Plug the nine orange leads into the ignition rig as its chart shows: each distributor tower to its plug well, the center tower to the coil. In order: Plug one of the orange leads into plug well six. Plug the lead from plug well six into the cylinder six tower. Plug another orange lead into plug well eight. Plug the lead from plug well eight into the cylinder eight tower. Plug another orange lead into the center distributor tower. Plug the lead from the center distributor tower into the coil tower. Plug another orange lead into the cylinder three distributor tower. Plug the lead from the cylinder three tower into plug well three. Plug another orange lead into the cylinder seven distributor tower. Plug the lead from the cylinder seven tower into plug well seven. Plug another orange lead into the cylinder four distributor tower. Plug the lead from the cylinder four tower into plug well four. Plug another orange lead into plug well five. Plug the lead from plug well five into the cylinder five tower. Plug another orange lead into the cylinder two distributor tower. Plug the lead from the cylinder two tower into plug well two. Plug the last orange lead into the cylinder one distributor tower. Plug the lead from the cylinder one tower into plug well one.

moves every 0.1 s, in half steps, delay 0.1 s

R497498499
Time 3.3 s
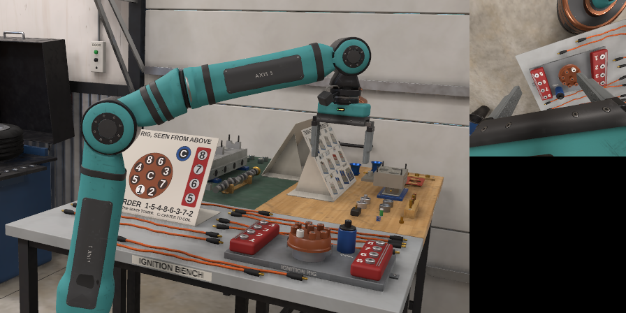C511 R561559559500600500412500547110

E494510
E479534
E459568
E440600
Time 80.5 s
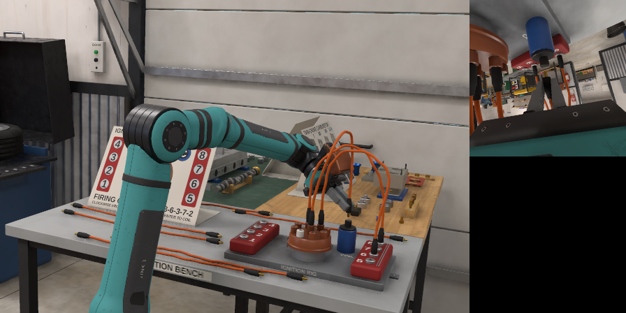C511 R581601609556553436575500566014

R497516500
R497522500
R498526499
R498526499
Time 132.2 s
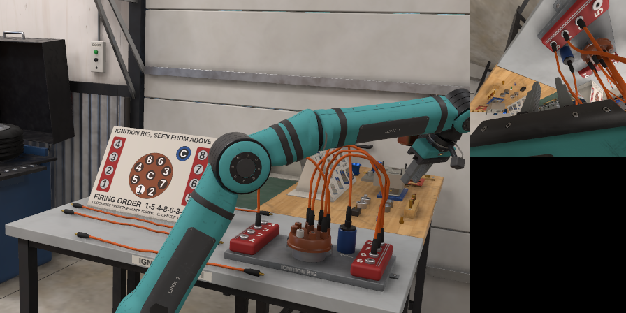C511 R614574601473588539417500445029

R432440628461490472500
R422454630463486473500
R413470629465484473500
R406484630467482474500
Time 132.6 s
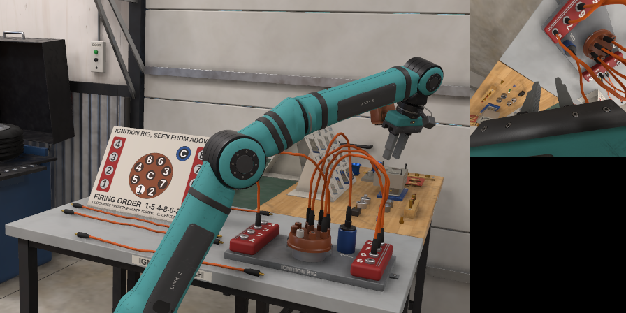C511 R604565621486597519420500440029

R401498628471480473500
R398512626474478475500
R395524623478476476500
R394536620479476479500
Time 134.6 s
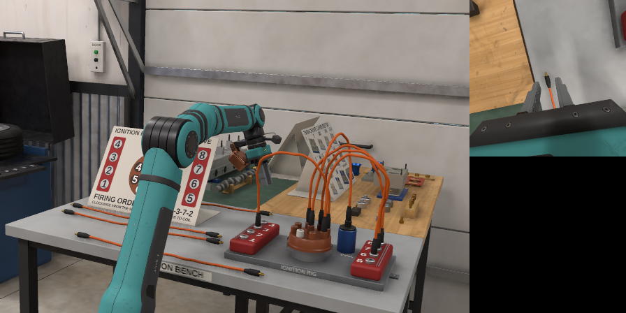C511 R529613703531594486459500409029

R481534517
hold
hold
hold
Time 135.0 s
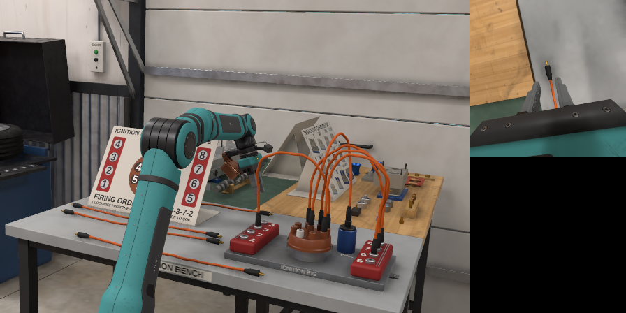C511 R525619706531594486460500408029

R499498498500498500500
hold
hold
R504508494500500500494
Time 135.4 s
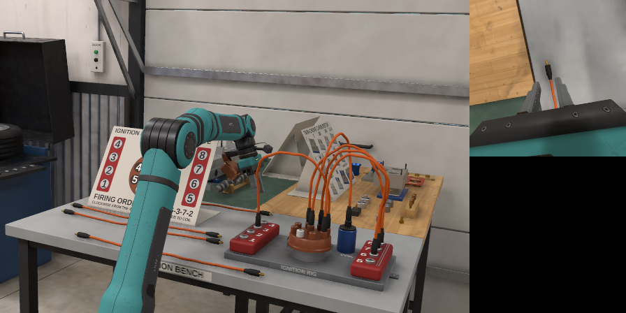C511 R525619706532594486461500408029

R509524492
R516548487
R523566484
R525572483
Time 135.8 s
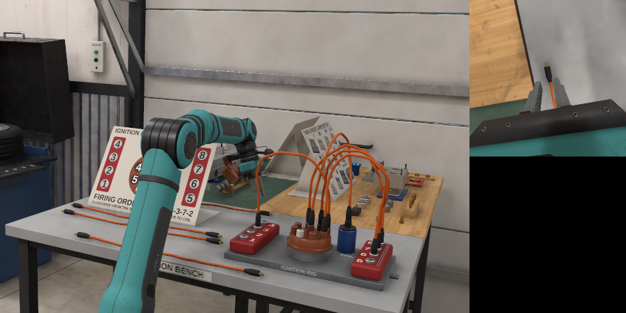C511 R527625705531594486461500408023

R524568485
R517552488
R512534493
hold
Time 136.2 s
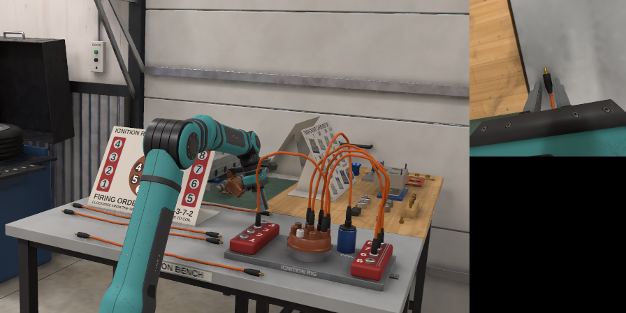C511 R530634703531594486461499408023

R503506497
hold
hold
R499498498502500499476
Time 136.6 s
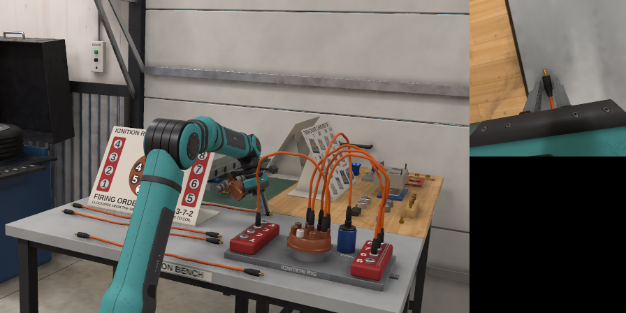C511 R531635703531594486461500408023

hold
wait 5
R501496497
R503496497
hold
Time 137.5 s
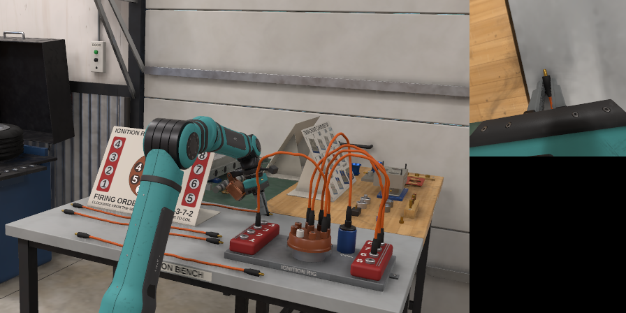C511 R531635703532594487461500408013

hold
hold
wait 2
R498486494501504502500
R495470489502508504500
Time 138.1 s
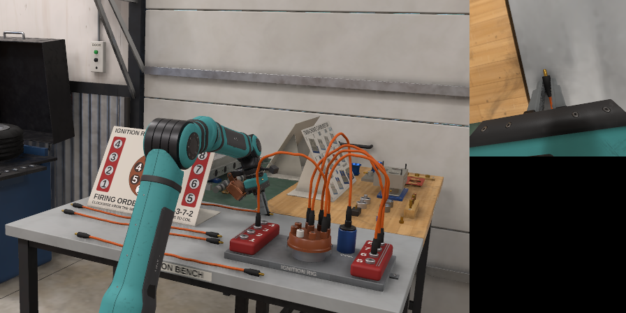C511 R531635703532594487461500408013

R489440474504518509500
R482416460509528516500
R472392440513542523500
R465380424519552528500
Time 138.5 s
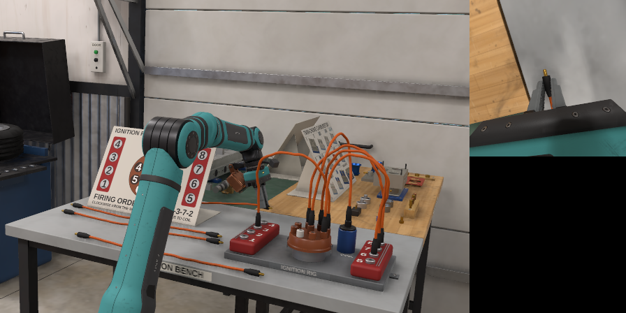C511 R529625698524596487449501414013

R457376411524560532500
R452380402529566531500
R446388395532566530500
R442396389536566529500
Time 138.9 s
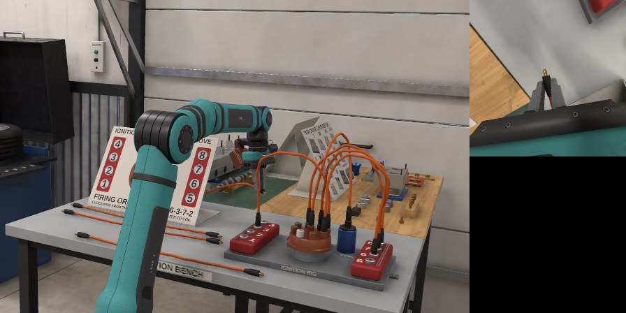C511 R522607684505600496424501435013

R437408383539564525500
R437416378541564525500
R436426373543562521500
R437434368545560517500
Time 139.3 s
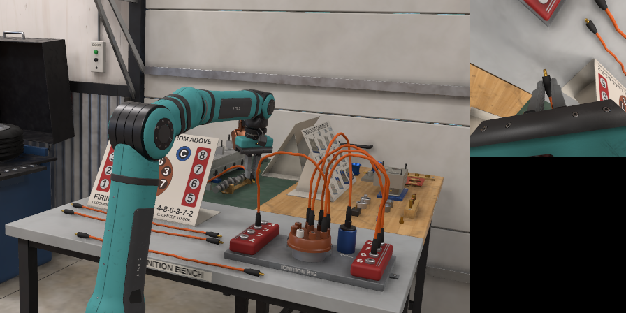C511 R513594666494598517407501464013

R442442362549558512500
R447452360550558508500
R459462356554556505500
R473472353556554501500
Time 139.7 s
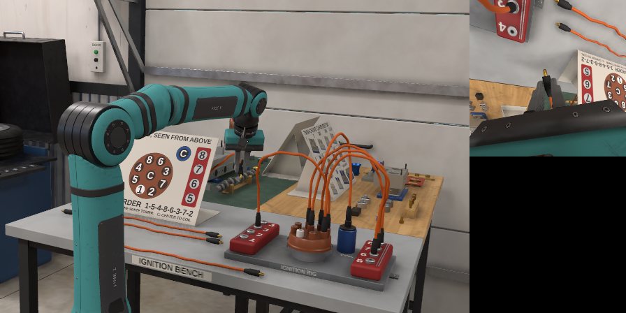C511 R505586645498590543400500494013

R496484356558554495500
R522496358558552491500
R555512369557554487500
R584524380556554483500
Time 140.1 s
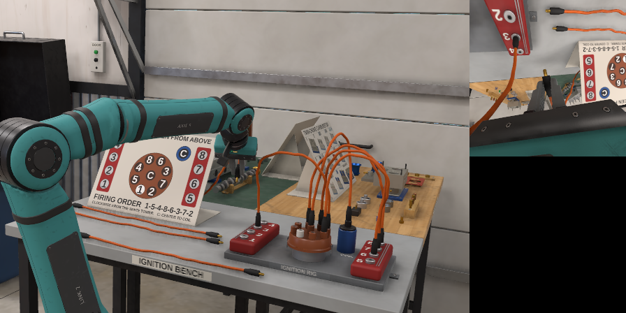C511 R506585624515573567402499522013

R612536395551554480500
R632544410546554478500
R645552426540554476500
R649558441534554478500
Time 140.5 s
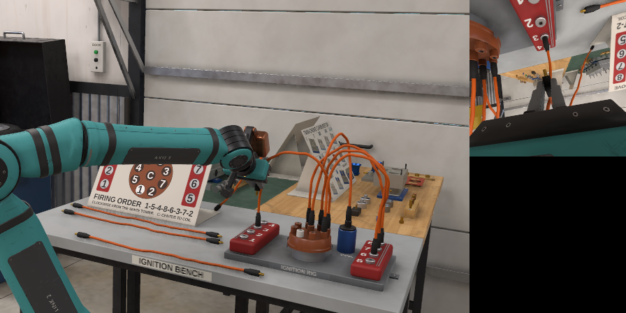C511 R524591610540551576412499547013

R636558454525548480500
R616556467520540483500
R585546478512530486500
R560536488507520492500
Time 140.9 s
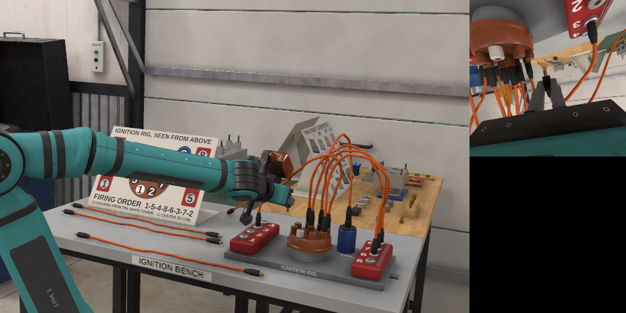C511 R542599604561536571424500565013

R533522492
hold
hold
R500498500
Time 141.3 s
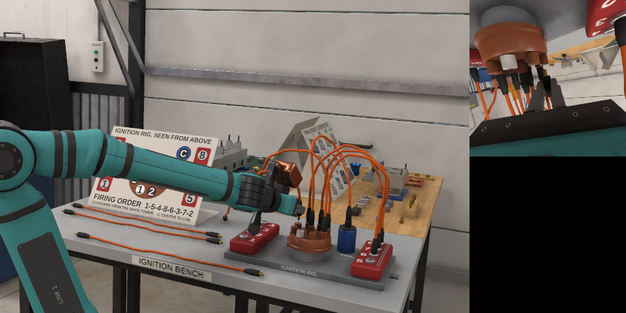C511 R547602603565535568428500569013

hold
hold
hold
hold
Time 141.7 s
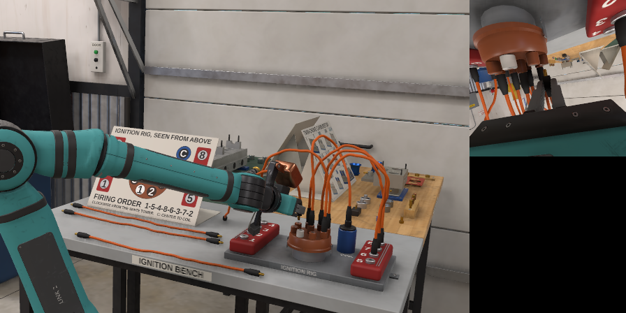C511 R547602603565535568428500569013

hold
hold
hold
hold
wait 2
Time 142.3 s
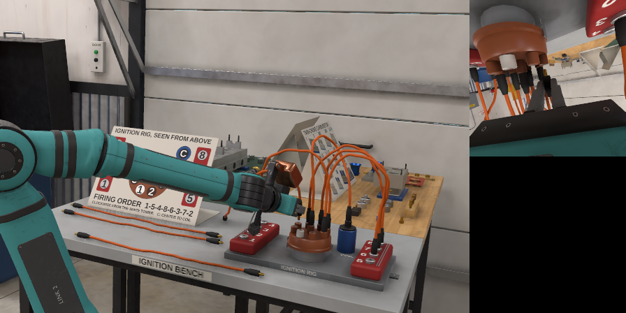C511 R547602603565535568428500569013

hold
R500502497501500499500
R500508497
R500516497
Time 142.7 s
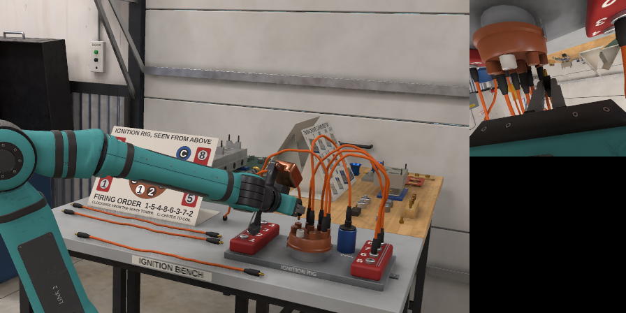C511 R547602603565534568428500569013

R499520499
R499524499
R499524499
R500526497
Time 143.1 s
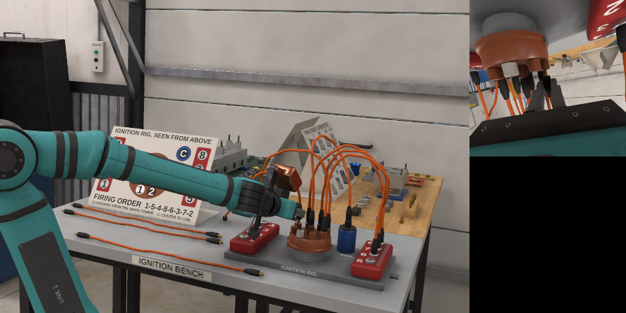C511 R546605604565533568428500569013

R500526497
R500522497
R501520499
hold
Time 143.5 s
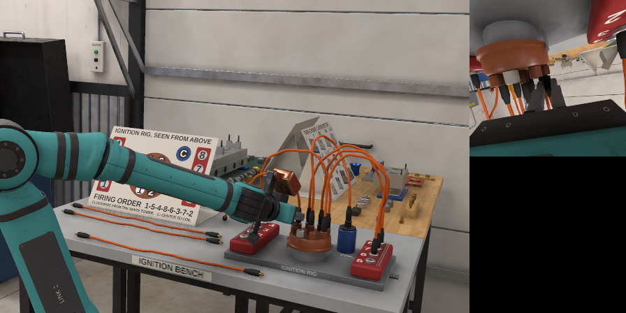C511 R546607603565532568428500569013

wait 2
R501506499497500503508
R501500499497500503510
R501498499
hold
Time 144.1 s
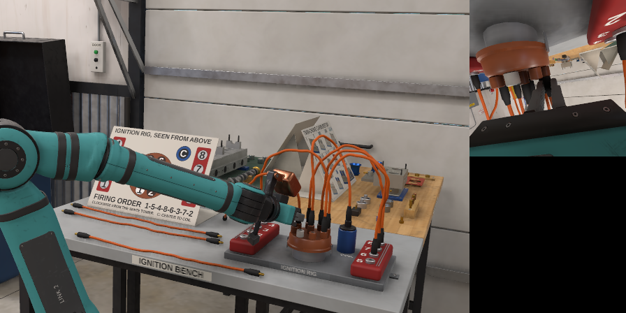C511 R546607603565533568427500569013

hold
hold
hold
R497496497
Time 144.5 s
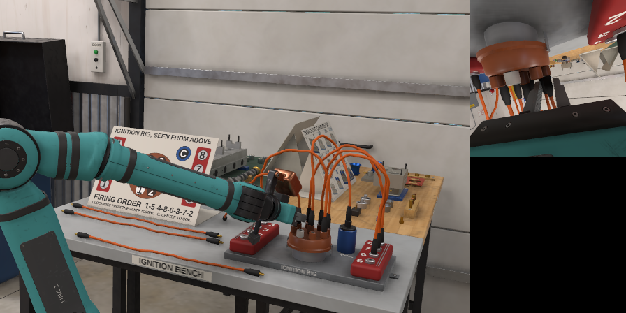C511 R547607603565534568428500569023

R492494491
R482488484
R469478477497500503500
R457468469494498506500
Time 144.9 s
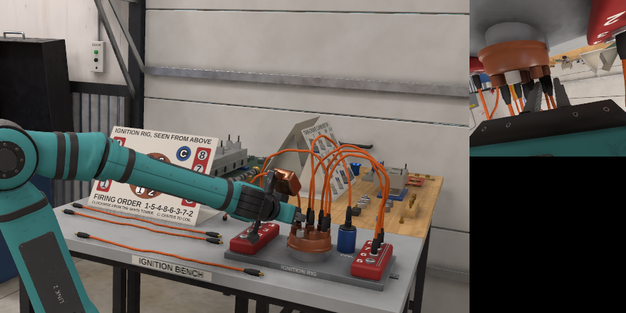C511 R545607602565534568428500569023

R447460470491498508500
R443456474486496511506
R441452484481496515500
R441450492477498516500
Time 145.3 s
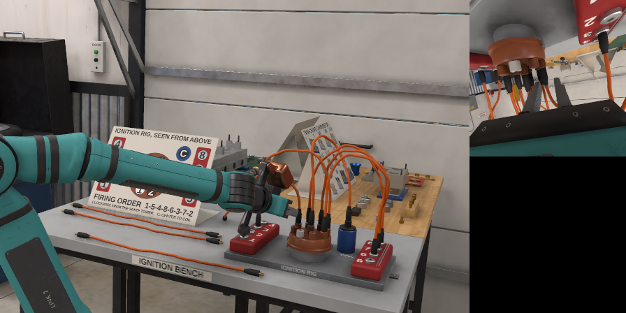C511 R538601599562540567426501568029

R442446502474500521500
R439442510469504523500
R435440518466508528500
R433440528462514529500
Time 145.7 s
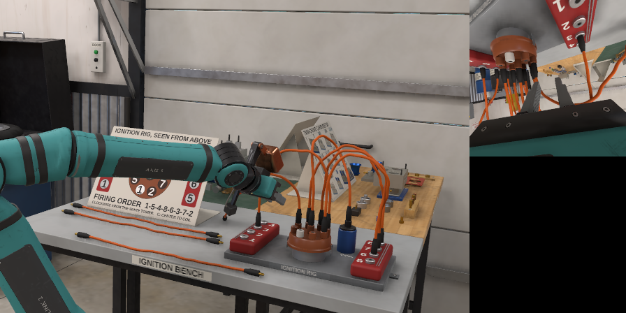C511 R528593600557555561426502567029

R435444538462524532500
R439448546462532533500
R442452558464540535500
R445458574465550538500
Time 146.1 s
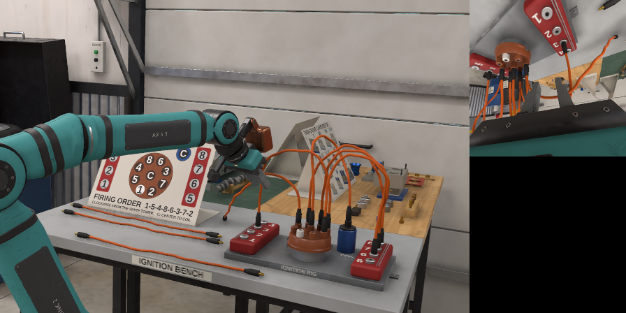C511 R518585605552575542433504575029

R448466590465558541500
R455476606469568544500
R464488617474576545500
R474500627479580545500
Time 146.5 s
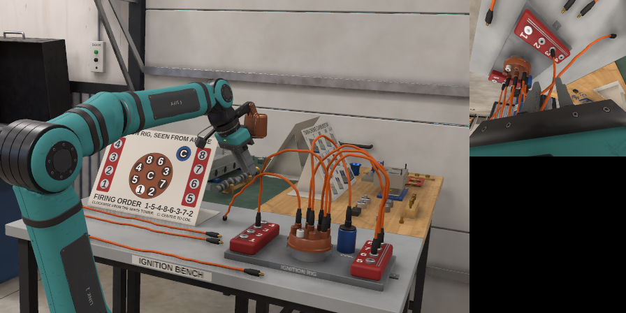C511 R511579618543590513458506590029

R483514631483584543500
R492528637489584538500
R495542641494586535500
R496552644498584532500
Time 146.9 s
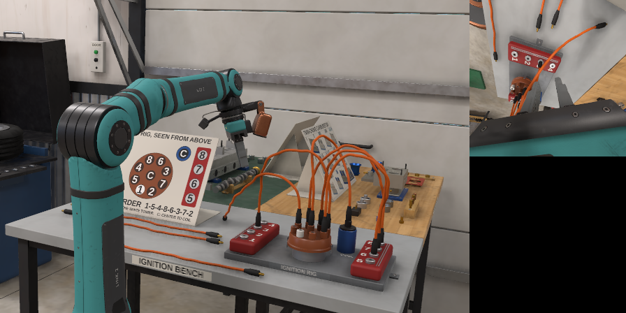C511 R508581638523597491499509600029

R498562646501584528500
R498568646502584526500
R495574646504584524500
R494580646506582521500
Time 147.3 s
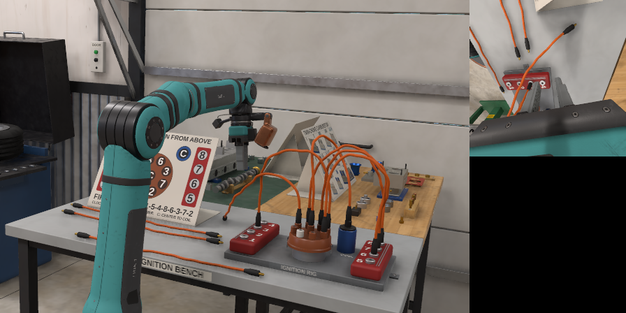C511 R508590661503599485540512591029

R492586639509576518500
R491586625510568515500
R492580604509558511500
R493566576507542507500
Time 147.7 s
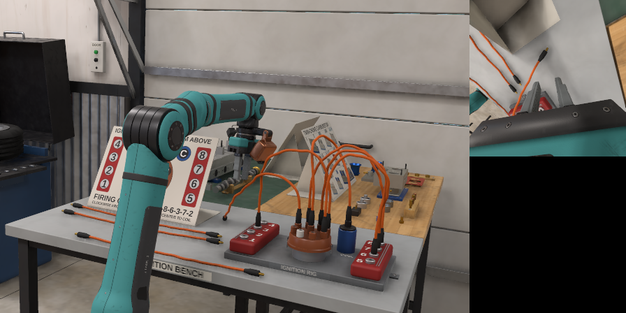C511 R507603682489599491571514569029

R494548548506528505500
R496526525
hold
hold
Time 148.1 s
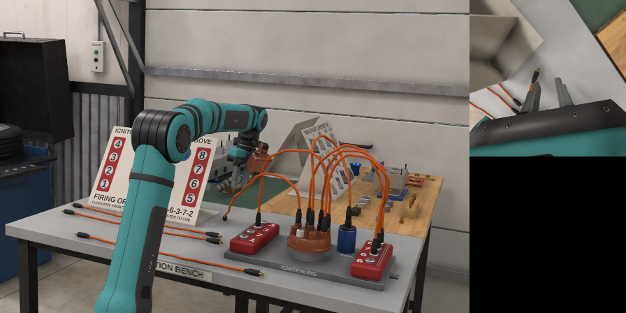C511 R506611690485599495581515557029

hold
hold
R496502492503508500494
R489510485504518498500
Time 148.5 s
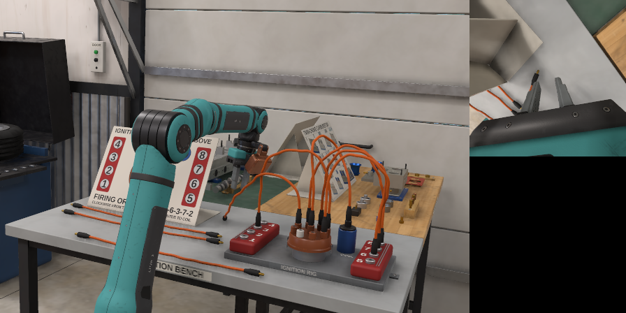C511 R506612690485599496581515556023

R479522474508534496500
R470532461513550492500
R463542452516562489500
R460546446518568487500
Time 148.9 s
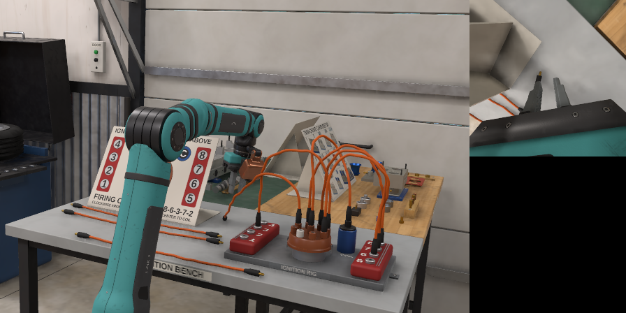C511 R503616686488599504592509538023

R462552450516566487500
R467558456512558487500
R478566471508544491500
R486568486505528495500
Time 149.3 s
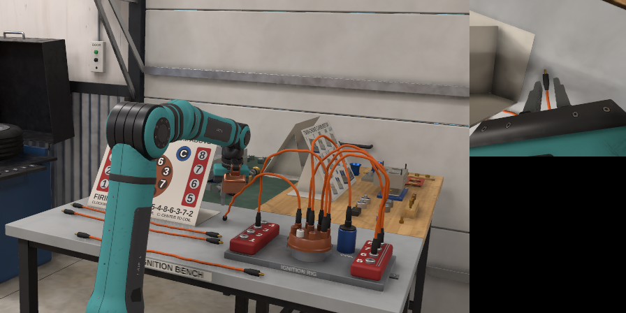C511 R497625679498599513600501507023

R492560495
R496546500502506498500
R498528500
R500512500500500500476
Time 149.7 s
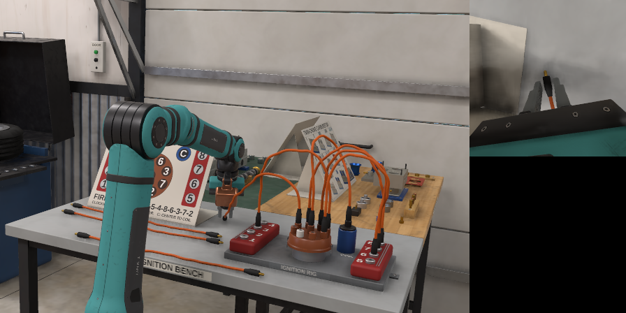C511 R496633679500599515600500501023

R500504500500500500500
hold
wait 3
R500486494498498500500
R504472490494494500500
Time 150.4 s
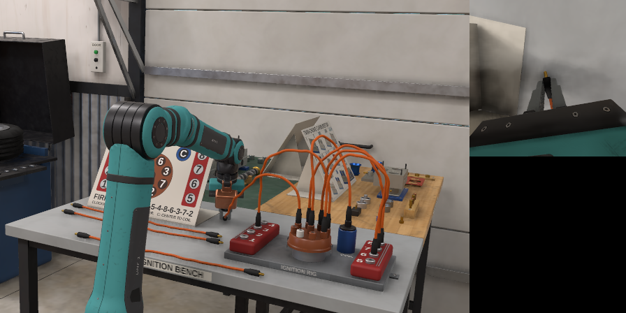C511 R497634679500599515600500501014

R510448478486486498500
R517426464478476498500
R526410449466462495500
R532404434456452493500
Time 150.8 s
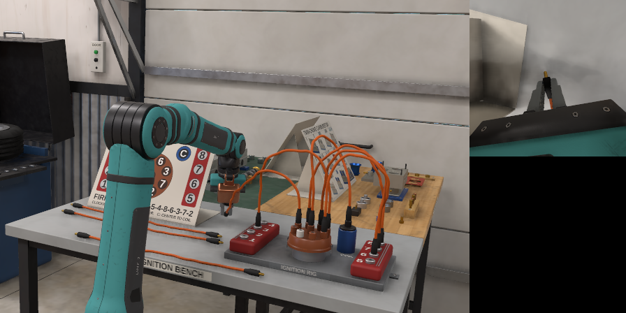C511 R498627676500600507600500509014

R539408424449446488500
R541416418444442484500
R542426416444438477500
R544436416444438472500
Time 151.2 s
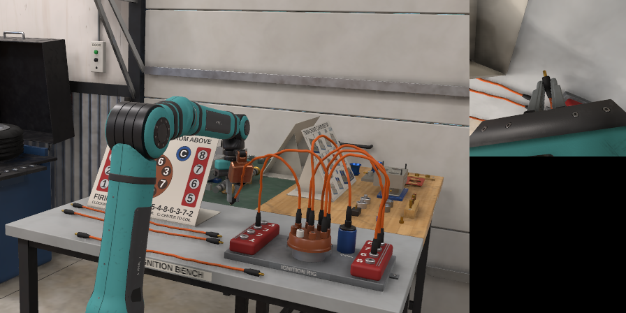C511 R504614665507598483593499536014

R543446416446436468500
R545454417449436463500
R545464420454436458500
R546474422456436455500
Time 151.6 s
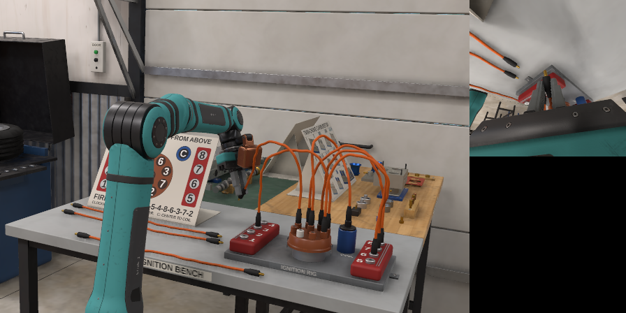C511 R511606652531588464576500565013

R551492425460436452500
R554510429465438450500
R555528437472444454500
R552540447478452459500
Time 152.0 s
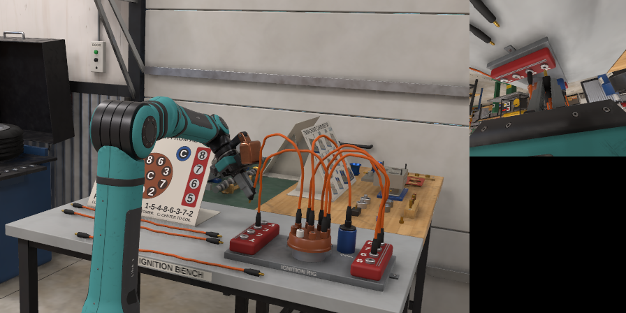C511 R518605641563568463551500586013

R543544462485464469500
R532538474492474479500
R520526485
hold
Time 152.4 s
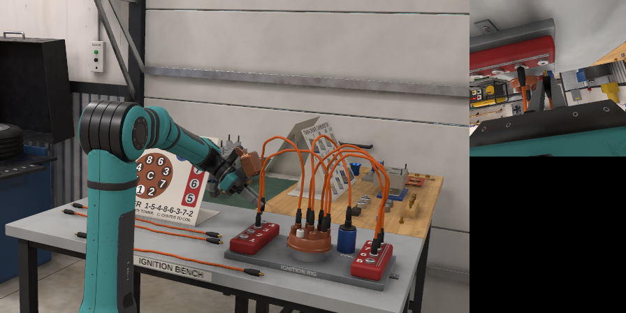C511 R525611636579554471534500594013

hold
hold
hold
R501504497
R501510497
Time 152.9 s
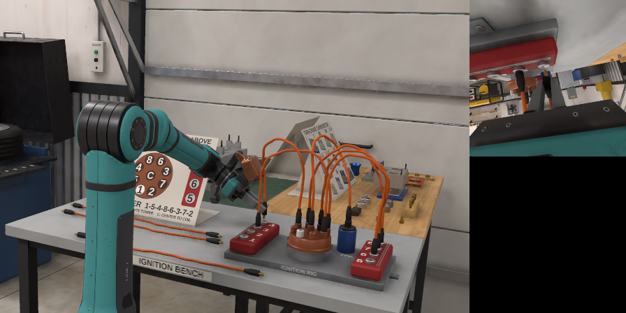C511 R526613635580553473532500595013

R501520497
R499528498
R499530498
R499530498
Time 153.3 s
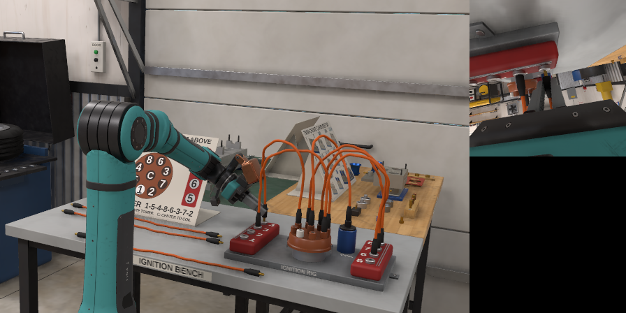C511 R526615635580553473532500595013

R499524498500500500500
R499522498
hold
hold
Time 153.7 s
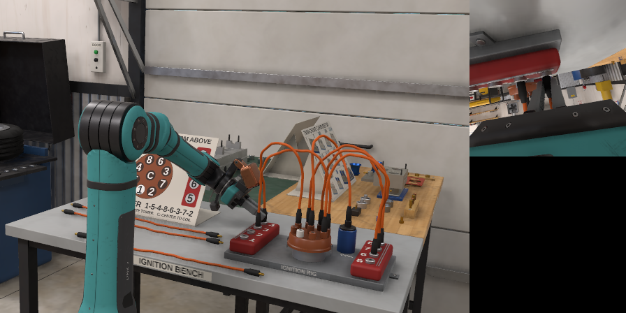C511 R526618635581552473532500595013

hold
R501506497501500504508
R501500497501500504510
R501498497
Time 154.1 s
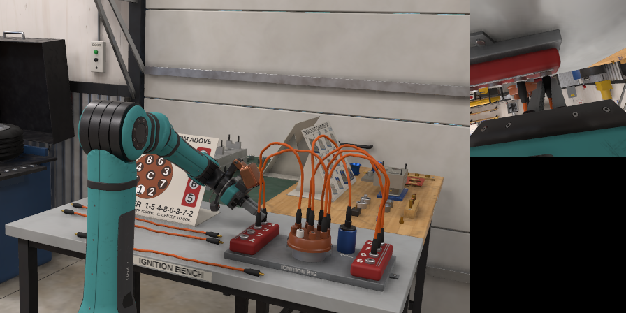C511 R526619635581552473532500595023

R499488496
R487484500501498502500
R474480505501494504500
R452468508502486512500
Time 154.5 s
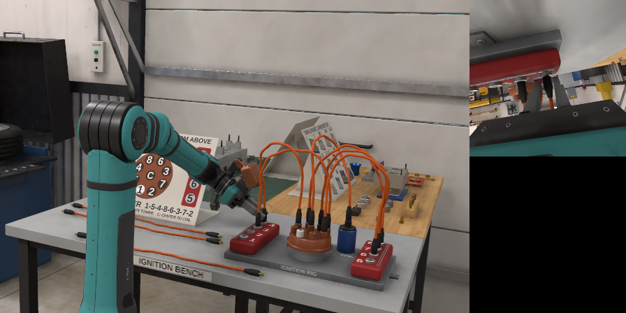C511 R525617635581553474531500595023

R432458510504476520500
R413452508506460532500
R404450506507448540506
R405456497505438548500
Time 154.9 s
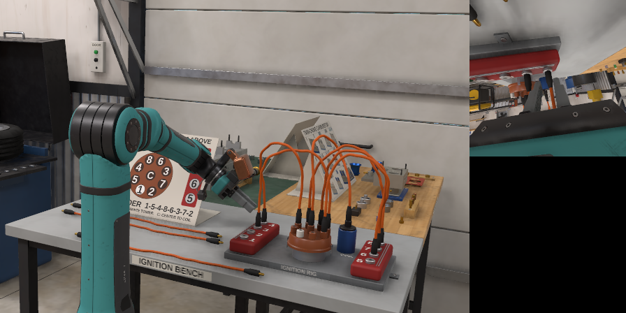C511 R514611637576564488515501599027

R412462491502432550500
R423470484498430552500
R430476479493430550500
R439482473489430549500
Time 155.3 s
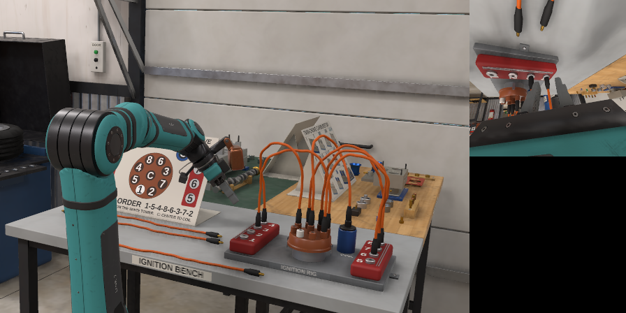C511 R501606635557582510480502598029

R445486468486430546500
R452490465483428543500
R458492459479428541500
R466496453474426536500
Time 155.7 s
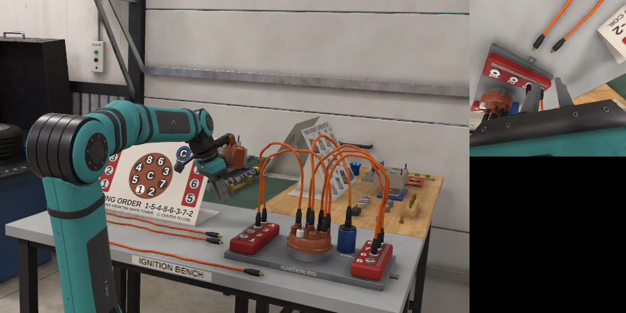C511 R493605630531593519445501584029

R473500446471424534500
R482504439469422529500
R491508432469422526500
R500512428468420521500
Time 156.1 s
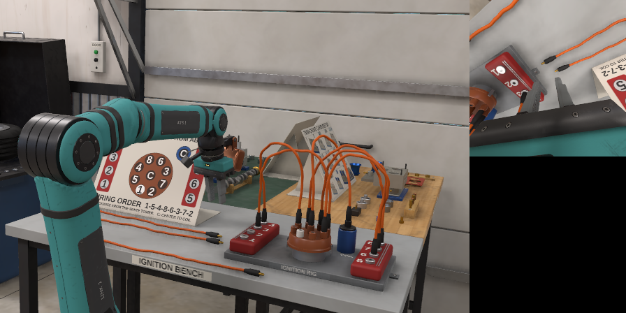C511 R490605622509599511417501555029

R506514422465418516500
R512516419464416512500
R517518416462416508500
R521518414462416504500
